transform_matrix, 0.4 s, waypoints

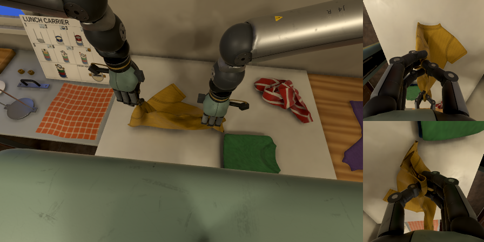R 388 -71 969, -1 2 -100, -100 5 1, 2, tips 0 -8 143, 23 5 145, 0 11 147, -23 4 144. L 398 189 1051, -1 0 -100, 99 -14 -1, 1, tips 0 6 143, 23 -1 143, 0 -13 148, -23 -2 144. Base. Head 6 64. Camera 116 7 1495, 43 4 -90, 10 -100 0
right matrix: -0.050 -0.999 -0.012 0.388 -0.999 0.050 0.019 -0.071 -0.019 0.013 -1.000 0.969; gripper: 0.002; thumb: 0.000 -0.008 0.143; index: 0.023 0.005 0.145; middle: 0.000 0.011 0.147; ring: -0.023 0.004 0.144
left matrix: 0.137 0.991 -0.006 0.398 0.991 -0.137 0.002 0.189 0.001 -0.006 -1.000 1.051; gripper: 0.001; thumb: 0.000 0.006 0.143; index: 0.023 -0.001 0.143; middle: 0.000 -0.013 0.148; ring: -0.023 -0.002 0.144
base: 0.000 0.000 0.000
head: 0.098 1.122

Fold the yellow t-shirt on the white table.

right matrix: -0.050 -0.999 -0.012 0.408 -0.999 0.050 0.019 -0.075 -0.019 0.013 -1.000 0.976; gripper: 0.000; thumb: 0.000 0.001 0.139; index: 0.023 0.002 0.144; middle: 0.000 0.003 0.143; ring: -0.023 0.002 0.143
left matrix: 0.137 0.991 -0.005 0.408 0.991 -0.137 0.001 0.183 0.001 -0.005 -1.000 1.051; gripper: 0.000; thumb: 0.000 -0.004 0.138; middle: 0.000 0.001 0.143
